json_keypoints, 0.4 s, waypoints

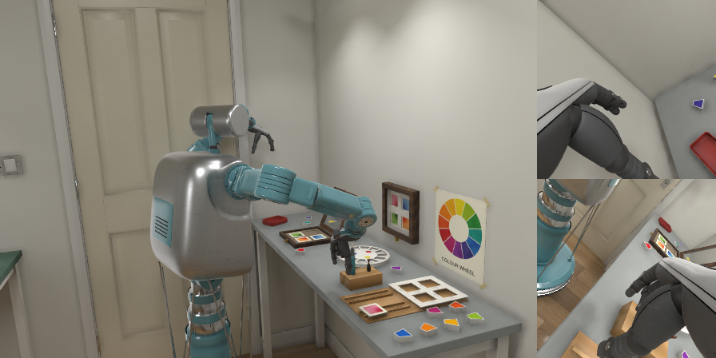R 249 -479 103, 0 1 -100, 27 96 1, 48, tips 15 4 125, 15 90 126, 6 44 74. L 550 380 373, 0 0 -100, -100 0 0, 96, tips 15 12 123, 21 -106 124, 4 -106 125. Base. Camera -629 -1401 622, 55 81 -18, 82 -57 -5
{"right": {"points": [248.6, -480.2, 223.1, 239.7, -511.7, 102.7, 258.4, -446.2, 103.4], "thumb": [14.8, 3.6, 124.7], "index": [14.7, 89.8, 125.7], "middle": [6.0, 43.5, 74.0]}, "left": {"points": [550.3, 380.3, 493.0, 492.3, 380.0, 373.0, 608.3, 380.1, 373.0], "thumb": [15.2, 12.0, 123.1], "index": [21.2, -105.7, 124.2], "middle": [4.1, -106.2, 125.3]}, "base": [0.0, 0.0, 0.000]}

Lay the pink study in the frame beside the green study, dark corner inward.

{"right": {"points": [233.9, -615.2, 178.2, 224.4, -647.7, 58.1, 242.6, -581.9, 58.3], "thumb": [14.8, 3.4, 124.6], "index": [14.8, 89.2, 125.6], "middle": [6.0, 43.5, 74.1]}, "left": {"points": [550.4, 380.3, 493.3, 492.4, 380.1, 373.3, 608.4, 380.2, 373.3]}, "base": [0.0, -0.2, 0.000]}
